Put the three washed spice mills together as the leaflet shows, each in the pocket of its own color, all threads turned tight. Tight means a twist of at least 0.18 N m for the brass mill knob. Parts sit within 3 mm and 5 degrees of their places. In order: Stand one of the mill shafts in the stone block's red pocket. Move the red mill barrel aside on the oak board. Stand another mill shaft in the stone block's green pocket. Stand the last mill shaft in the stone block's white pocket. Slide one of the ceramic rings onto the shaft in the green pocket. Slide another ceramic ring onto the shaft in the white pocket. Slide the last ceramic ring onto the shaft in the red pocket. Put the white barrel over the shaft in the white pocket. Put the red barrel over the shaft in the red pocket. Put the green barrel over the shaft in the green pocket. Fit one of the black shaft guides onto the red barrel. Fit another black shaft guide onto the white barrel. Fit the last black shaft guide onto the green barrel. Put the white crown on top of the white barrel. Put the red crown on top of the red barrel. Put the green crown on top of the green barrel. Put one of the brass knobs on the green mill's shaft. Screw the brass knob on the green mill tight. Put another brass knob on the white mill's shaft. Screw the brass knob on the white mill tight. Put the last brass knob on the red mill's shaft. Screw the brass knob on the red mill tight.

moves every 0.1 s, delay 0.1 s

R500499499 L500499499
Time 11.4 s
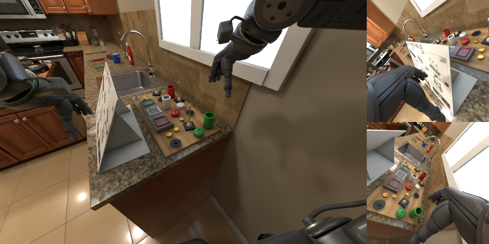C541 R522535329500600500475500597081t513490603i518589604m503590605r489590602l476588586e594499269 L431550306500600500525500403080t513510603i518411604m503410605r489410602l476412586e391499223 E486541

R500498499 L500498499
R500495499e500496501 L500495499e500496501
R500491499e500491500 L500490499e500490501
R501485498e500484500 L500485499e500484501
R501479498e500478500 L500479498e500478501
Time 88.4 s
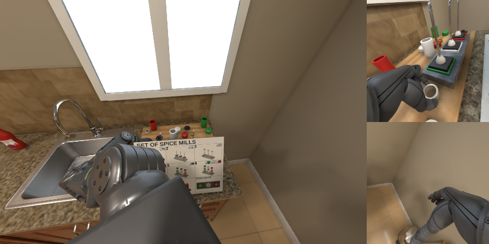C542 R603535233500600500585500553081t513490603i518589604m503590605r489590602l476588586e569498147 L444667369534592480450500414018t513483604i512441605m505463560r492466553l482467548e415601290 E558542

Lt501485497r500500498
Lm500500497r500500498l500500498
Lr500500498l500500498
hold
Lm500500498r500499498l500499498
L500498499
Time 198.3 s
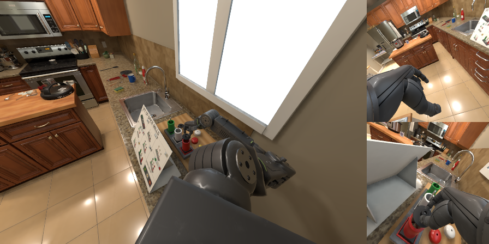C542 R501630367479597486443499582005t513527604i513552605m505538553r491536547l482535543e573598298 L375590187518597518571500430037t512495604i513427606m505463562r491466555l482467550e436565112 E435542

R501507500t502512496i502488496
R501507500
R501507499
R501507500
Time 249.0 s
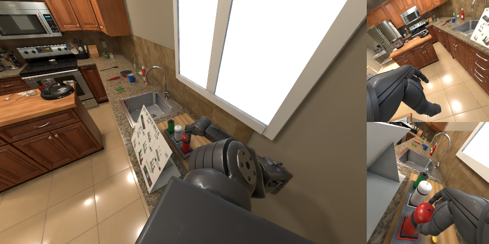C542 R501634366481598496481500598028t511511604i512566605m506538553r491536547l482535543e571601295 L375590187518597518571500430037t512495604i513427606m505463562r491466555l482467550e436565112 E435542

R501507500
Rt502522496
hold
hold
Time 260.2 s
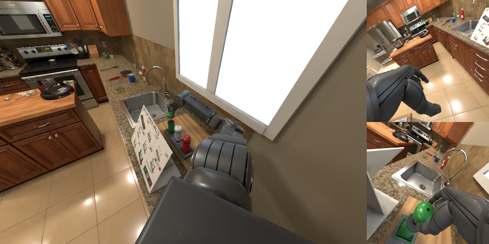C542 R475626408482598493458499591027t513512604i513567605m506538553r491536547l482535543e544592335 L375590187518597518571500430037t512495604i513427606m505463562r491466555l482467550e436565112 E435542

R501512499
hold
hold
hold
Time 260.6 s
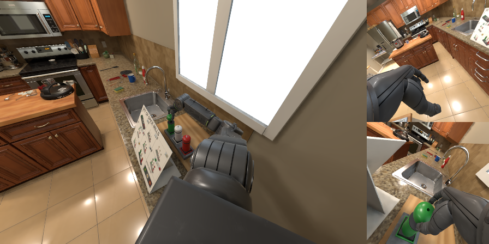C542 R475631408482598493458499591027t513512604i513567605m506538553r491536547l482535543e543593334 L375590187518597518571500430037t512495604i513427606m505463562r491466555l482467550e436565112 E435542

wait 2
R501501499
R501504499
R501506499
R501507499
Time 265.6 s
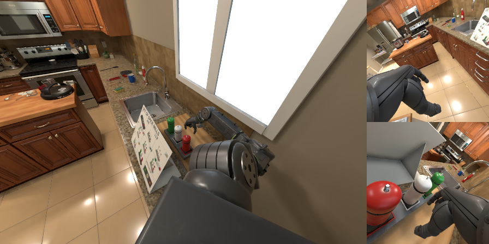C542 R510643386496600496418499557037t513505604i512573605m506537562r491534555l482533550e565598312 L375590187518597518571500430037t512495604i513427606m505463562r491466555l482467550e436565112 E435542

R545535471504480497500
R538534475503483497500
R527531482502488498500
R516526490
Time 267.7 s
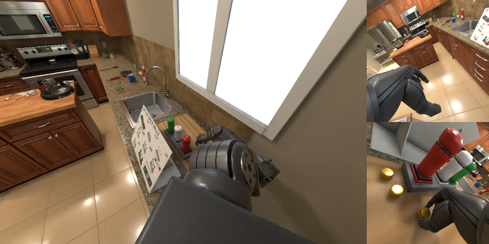C542 R526669375501600500406500534015t513520604i513558605m505536561r492534555l482533549e566604301 L375590187518597518571500430037t512495604i513427606m505463562r491466555l482467550e436565112 E435542

hold
Rt500499500i500501500
Ri500499500
Ri500499500
hold
R500500501
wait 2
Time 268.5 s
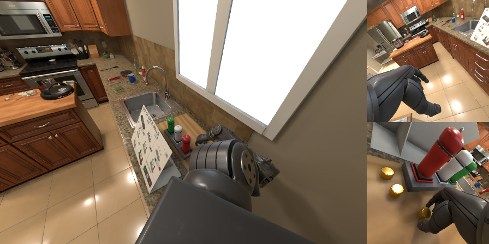C542 R526669375501600501406500534021t512516604i513563606m505537562r492533556l482533550e565605301 L375590187518597518571500430037t512495604i513427606m505463562r491466555l482467550e436565112 E435542

hold
hold
R500499499499501501500t500505500i500495500
hold
Ri500494500
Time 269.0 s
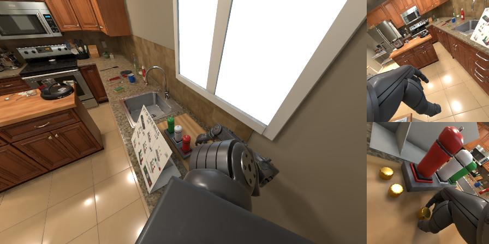C542 R526669375500600500406500534017t513518604i513560606m505537562r492533556l482533550e565605302 L375590187518597518571500430037t512495604i513427606m505463562r491466555l482467550e436565112 E435542

Rt500504500i500494500
Rt500504500i500494500
Rt500502499i500497499
Rt501508498i501492497m500500499r500501498l500500499
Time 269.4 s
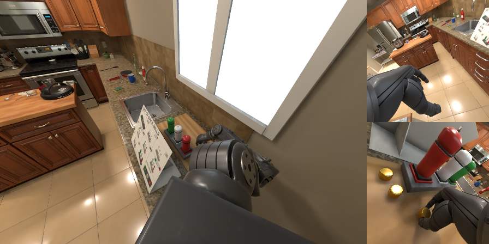C542 R526669375500600500406500534012t512521605i513556606m505537562r492533556l482533550e565605302 L375590187518597518571500430037t512495604i513427606m505463562r491466555l482467550e436565112 E435542

R500500500t501514496i502486495m500500497r500500497l500500498
Rt501516496i502485495l501500498
Rm500500497r500500498l501501498
Rm500500497r500500498l501501498
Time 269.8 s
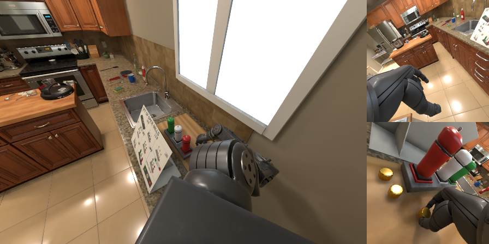C542 R526669375500600500406500534011t513522604i513555605m505537560r492533553l482533548e565605301 L375590187518597518571500430037t512495604i513427606m505463562r491466555l482467550e436565112 E435542

Rr500500498
Rm500500497r500500498l500500498
hold
Rm500500498r500500498l500500498
Rm500500498r500500498
R500495499
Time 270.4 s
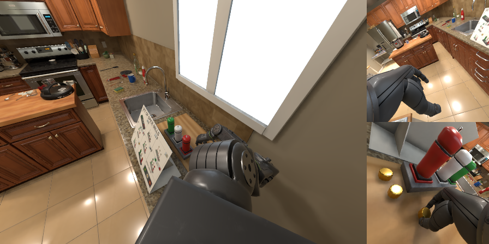C542 R526669375500600500406500534011t513523604i513555605m505537555r492534550l482534545e565605302 L375590187518597518571500430037t512495604i513427606m505463562r491466555l482467550e436565112 E435542

R500488499
R500474500m500501498r500501499l500501499e512488500
R498460502
R493448505500498500500
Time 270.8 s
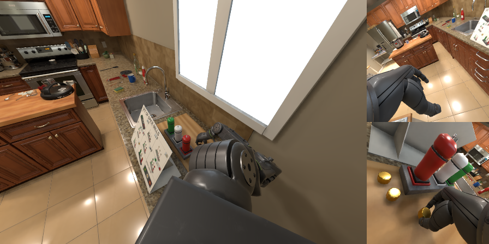C542 R526664375500600500406500534011t513523604i513555605m505537553r492534548l482534544e567603301 L375590187518597518571500430037t512495604i513427606m505463562r491466555l482467550e436565112 E435542

R486441509500497501500
R477441516500494501500r500501499l500501499
R468446522500492500500
R460454528500490500500
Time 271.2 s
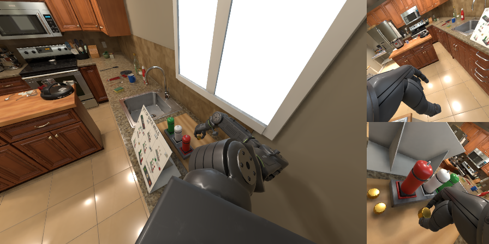C542 R521646379499600500405499531011t513523604i513555605m505538552r492535548l482535543e570597305 L375590187518597518571500430037t512495604i513427606m505463562r491466555l482467550e436565112 E435542

R454462533500489500500
R450469536500488500500
R447473537500488500500
R446475537500488500500e459472555
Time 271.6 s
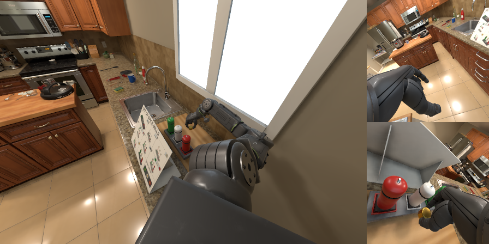C542 R506635389500600499402500519011t513523604i513555605m505538552r492535547l482535543e564591320 L375590187518597518571500430037t512495604i513427606m505463562r491466555l482467550e436565112 E435542

R446475537500488501500
R450476535501488501500
R455478532501489501500
R461480529501491500500e453469533
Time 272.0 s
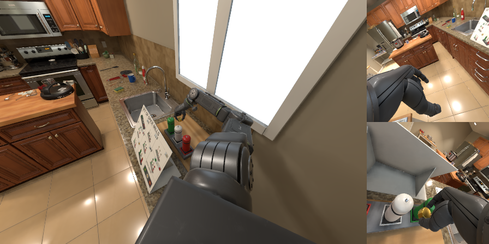C542 R489627401500600499400500505011t513523604i513555605m505538552r492535547l482535543e550582337 L375590187518597518571500430037t512495604i513427606m505463562r491466555l482467550e436565112 E435542

R467484527501492500500e450479526
R472488525502493500500e447490520
R477496519e453498514
R483505511501496500500e464501507
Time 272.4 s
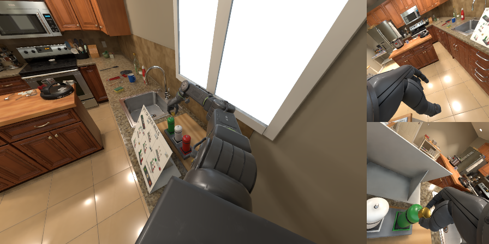C542 R478623409500600499400500496011t513523604i513555605m505538552r492535547l482535543e535575346 L375590187518597518571500430037t512495604i513427606m505463562r491466555l482467550e436565112 E435542

R490507505e478501504
R496506501e489501502
hold
hold
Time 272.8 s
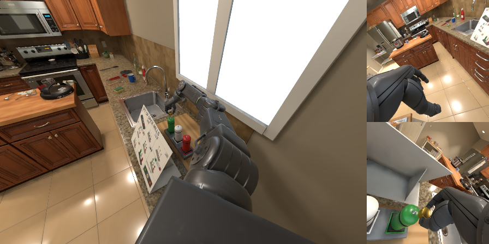C542 R475625412500600499400500493011t513523604i513555605m505538552r492535547l482535543e526575348 L376590187518597518571500430037t512495604i513427606m505463562r491466555l482467550e437565112 E435542

hold
hold
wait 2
Rt500515495r499501500
hold
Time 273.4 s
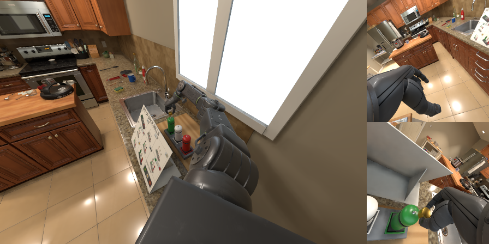C542 R474625412500600500400500493011t513523604i513555605m505538552r492535547l482535543e525575348 L375590187518597518571500430037t512495604i513427606m505463562r491466555l482467550e436565112 E435542

hold
R502499494
R502500490
R502500487
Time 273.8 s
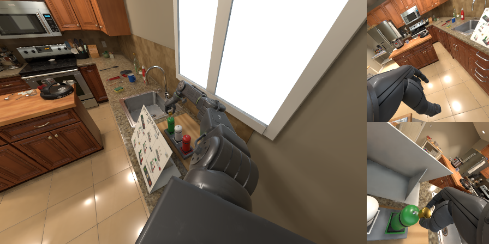C542 R475625411500600500400500493011t512523604i513555605m505538552r491536547l482536543e526575348 L376590187518597518571500430037t512495604i513427606m505463562r491466555l482467550e436565112 E435542

R502500487501500501500
R501503490
R501505494
R500507497
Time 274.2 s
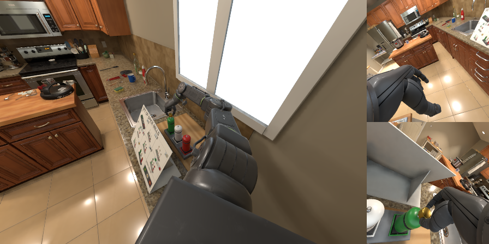C542 R475626408500600501400500493011t512523604i513555605m505538552r491536547l482536543e532574347 L375590187518597518571500430037t512495604i513427606m505463562r491466555l482467550e436565112 E435542

R500508498
hold
hold
hold
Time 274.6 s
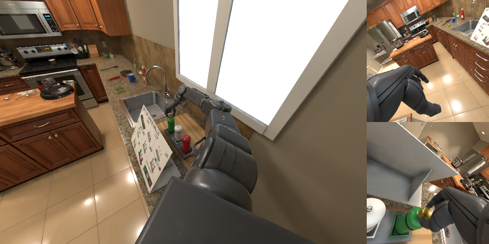C542 R475628407499600500400499493011t512523604i513555605m505538552r491536547l482536543e532576347 L375590187518597518571500430037t512495604i513427606m505463562r491466555l482467550e436565112 E435542

hold
hold
Re500496501
hold
R501499499e500491503
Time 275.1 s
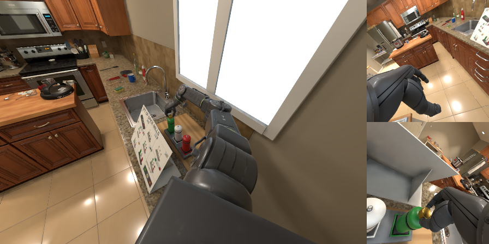C542 R475629407499600500400499493011t512523604i513555605m505538552r491536547l482536543e532576347 L375590187518597518571500430037t512495604i513427606m505463562r491466555l482467550e436565112 E435542

R501501499500501500500e500493503
R502503499499502500500
R502503499500504500500
R501501499500508500500
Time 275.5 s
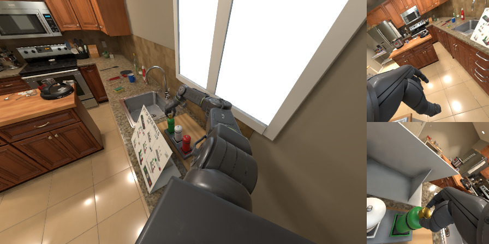C542 R475629408500600500400500494011t512523604i513555605m505538552r491536547l482536543e532573347 L375590187518597518571500430037t512495604i513427606m505463562r491466555l482467550e436565112 E435542

R502500499500521500500
R502499499500535500500
R501499498500544500500
R500500497500548500500
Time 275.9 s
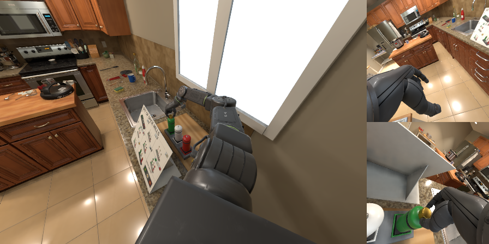C542 R476630408500600500401500513011t511523604i513555605m505538552r491536547l482536543e538569347 L376590187518597518571500430037t512495604i513427606m505463562r491466555l482467550e437565112 E435542

R499500497499548500500e500444504
R499500497500546501500
R499500496500542502500t503515496e484460504
R498500496500539502500
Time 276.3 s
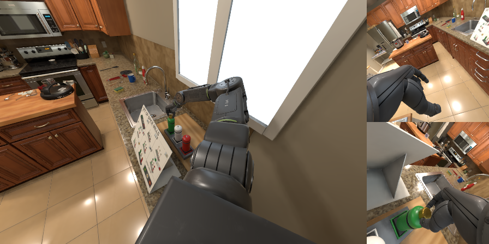C542 R476630408502600500421501561011t511523604i513555605m505538552r491536547l482536543e540551348 L375590187518597518571500430037t512495604i513427606m505463562r491466555l482467550e436565112 E435542

R498500496499540502500
R501499499500549501500e494508503
R503499501500559500500e475496506
R503499502501568500500e451484509
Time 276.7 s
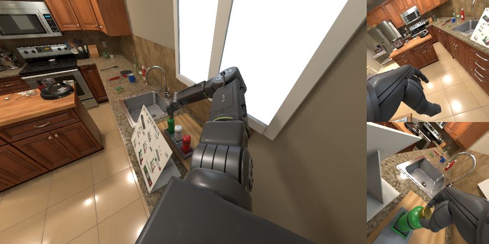C542 R475630407500600499455501589011t511523604i513555605m505538552r491536547l482536543e537546349 L375590187518597518571500430037t512495604i513427606m505463562r491466555l482467550e436565112 E435542

R500500500501573500500
R498500498501575500500
R498500497501574500500e420493501
R499500496500557500500
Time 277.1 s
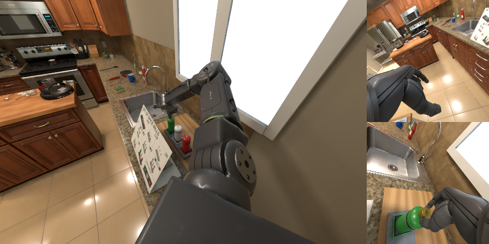C542 R475629408500600499529501596011t512523604i513555605m505538552r491536547l482536543e520541351 L375590187518597518571500430037t512495604i513427606m505463562r491466555l482467550e436565112 E435542

R500500497500535500500
hold
R502500499
hold
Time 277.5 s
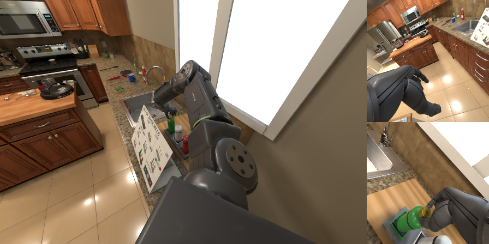C542 R475630408500600500571500571011t512523604i513555605m505538552r491536547l482536543e506541351 L376590187518597518571500430037t512495604i513427606m505463562r491466555l482467550e437565112 E435542

hold
R500499499500500500500
hold
hold
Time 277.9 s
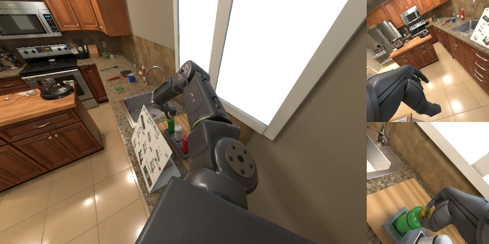C542 R475630408500600500572500570011t512523604i513555605m505538552r491536547l482536543e505541351 L376590187518597518571500430037t512495604i513427606m505463562r491466555l482467550e436565112 E435542

hold
hold
R502500500499499501500t501508498i501493498
R502499500499495500500t499500500i500499500
R502499500499477500500t500499500i500501500
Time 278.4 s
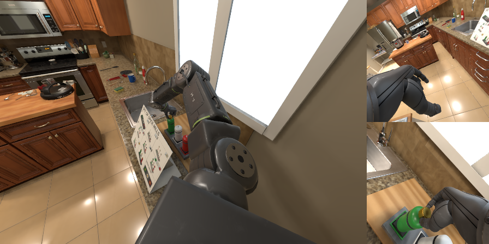C542 R475630408500600501571500570011t512523604i512556605m505538552r491536547l482536543e505541351 L376590187518597518571500430037t512495604i513427606m505463562r491466555l482467550e437565112 E435542

R502499500499456500500t500498500i500501500
R502498500500438501500t500498500i500501500
R502498499500429501500t500497500i500502500
R501499497500426501500e563508495
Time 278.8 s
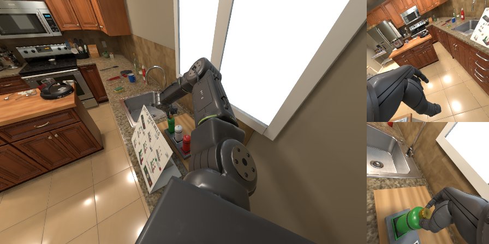C542 R476629408501600500532500595015t512520604i512557605m505538552r491536547l482536543e515539351 L376590187518597518571500430037t512495604i513427606m505463562r491466555l482467550e437565112 E435542

R500501497500427501500i500501500e544503494
R500501497500439501500m500499503r500499502l500499502
R500500498501454501500i500501500m500499506r500498503l500499503
R500498500501467501500e490485499
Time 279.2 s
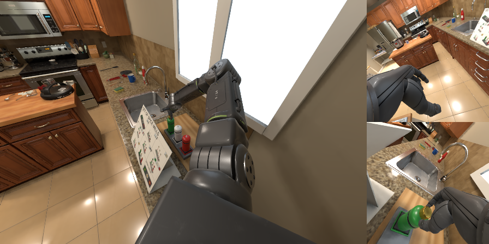C542 R475630407501600498458502591017t512519604i512560605m505537554r491535548l481535544e530540350 L375590187518597518571500430037t512495604i513427606m505463562r491466555l482467550e436565112 E435542

R501497501501474501500t501500500r500499502
R502497502501476501500r500500502l500500501
R503497502501475501500m500500502r500499502l500500501
R503499500500468500500m500499503r500499502l501498503
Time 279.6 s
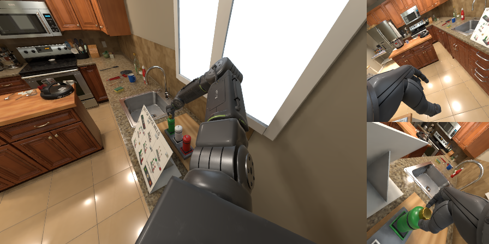C542 R476630408501600500433501575017t512519604i512560605m505537558r491534551l481534546e532539349 L376590187518597518571500430037t512495604i513427606m505463562r491466555l482467550e437565112 E435542

R501500498500459500500r500499502
R499500498500450500500m500500502
R498500498501443501500r500500502l500500501
R499500498501439501500m500501501l500500501
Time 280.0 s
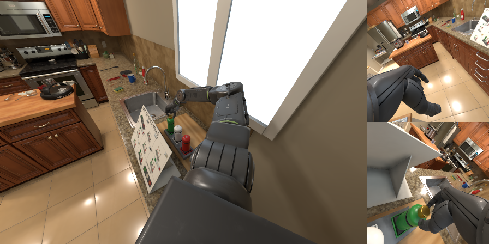C542 R475629408501600499408502540017t513519604i512560605m505536561r491533554l482533548e541557347 L375590187518597518571500430037t512495604i513427606m505463562r491466555l482467550e436565112 E435542

R498501496500449502500m500501501l500500501
R498500495500467501500r500501501
hold
R501498497500495499500
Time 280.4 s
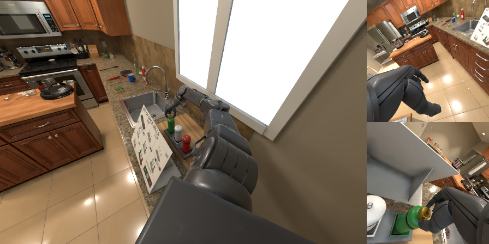C542 R475630408499600500401499489017t513519604i512560605m505537562r491533555l482533549e530575347 L375590187518597518571500430037t512495604i513427606m505463562r491466555l482467550e437565112 E435542

hold
hold
hold
hold
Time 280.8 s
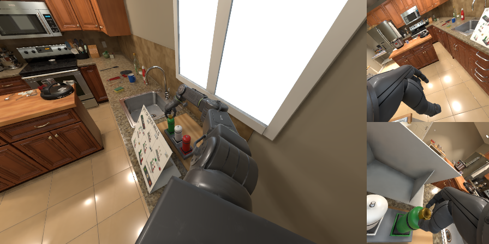C542 R475630408500600499401500487017t513519604i512560605m505537562r491534555l482533549e528576348 L375590187518597518571500430037t512495604i513427606m505463562r491466555l482467550e436565112 E435542

hold
Re498505499
R502499499t500503500i500496500
R502500499501501500500t500504500i500495500
